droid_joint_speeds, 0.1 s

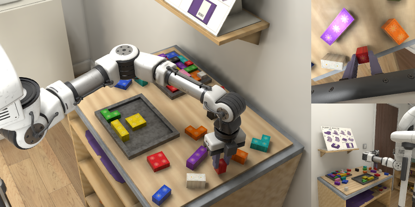R joints -17 94 90 92 -94 -90 27, 722 -267 67, 0 -1 -100, 98 -20 1, 26. Torso joints 641. Base. Camera 148 -792 953, 41 64 -65, 84 -54 0

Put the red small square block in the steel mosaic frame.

[-0.41, 0.21, -0.12, 0.32, -0.22, -0.06, 0.01, 0.87, 0.003, 0.000, 0.000, 0.00]
